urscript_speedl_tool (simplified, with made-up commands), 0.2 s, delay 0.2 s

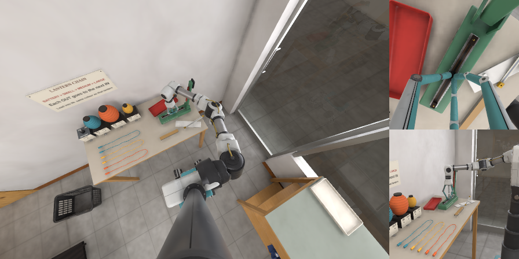R -201 1062 575, 0 100 0, 47 0 -88, 3, tips 0 -14 199, 4 3 199, -4 3 199. Base. Camera 1131, 0 93 36, 100 0 0

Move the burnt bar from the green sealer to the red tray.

speedl(in_tool([0.001, 0.000, -0.031, 0.00, 0.00, 0.00]), a=5)
rq_move(245)
set_thumb([0.000, 0.015, -0.003])
set_index([-0.016, -0.011, -0.008])
set_middle([0.013, -0.011, -0.008])
set_base([0.000, 0.000, 0.00])
